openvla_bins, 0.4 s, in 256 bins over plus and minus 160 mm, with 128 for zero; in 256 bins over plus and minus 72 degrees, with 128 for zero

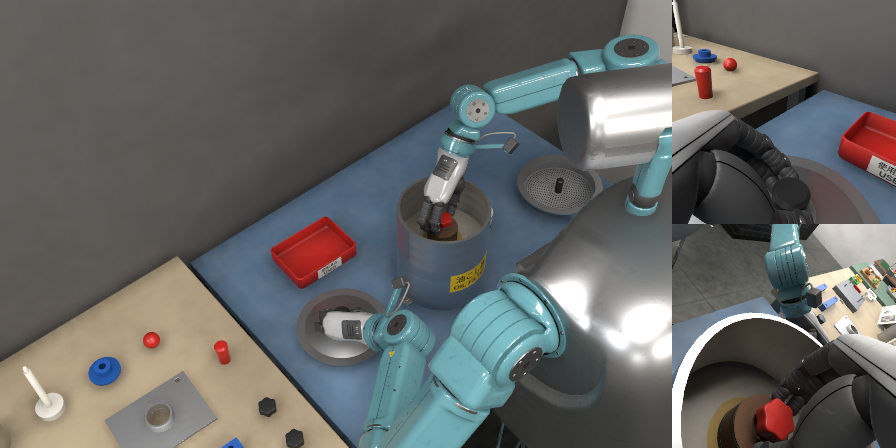R 201 -10 1487, 7 66 75, -63 61 -48, 37, tips 15 21 124, 21 73 126, 4 73 125. L 12 173 1509, -2 -5 100, 99 -11 2, 23, tips 15 -28 124, 21 -66 125, 4 -65 124. Base. Camera 1283, -6 -67 -74

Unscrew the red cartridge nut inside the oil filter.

129 128 128 132 168 172 99 128 128 128 128 128 128 128 128 128 128 128 128 128 128 128 23 128 128 128 128 128 128 128 128 128 128 128 128
